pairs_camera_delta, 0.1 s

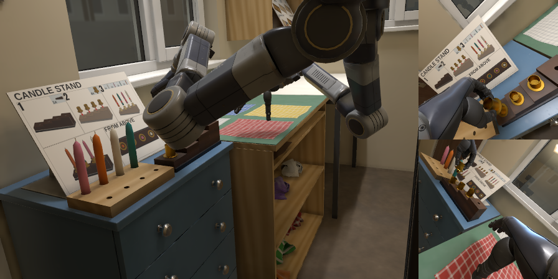R 156 -91 1232, -23 93 28, -97 -22 -6, 96, tips 15 -12 123, 21 106 124, 4 106 125, -13 107 122, -28 104 102. L -104 -64 978, 8 96 28, 88 7 -48, 21, tips 15 -28 124, 24 -65 126, 6 -63 125, -10 -43 56, -22 -42 51. Base. Camera 1121, -8 -95 -29

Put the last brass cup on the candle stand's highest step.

R: position x=+0 y=+0 z=+0 | L: position x=+14 y=-12 z=+30 rotation rx=+0.2 ry=-0.1 rz=+0.1 grip=-15 thumb thumb_x=+3 thumb_y=-21 thumb_z=-7 index index_x=-2 index_y=+14 index_z=-4 middle middle_x=+0 middle_y=+7 middle_z=-3 ring ring_x=-1 ring_y=+1 ring_z=+1 little little_x=+0 little_y=+0 little_z=+0 | base forward=+0 left=+0 turn_left=+0.0
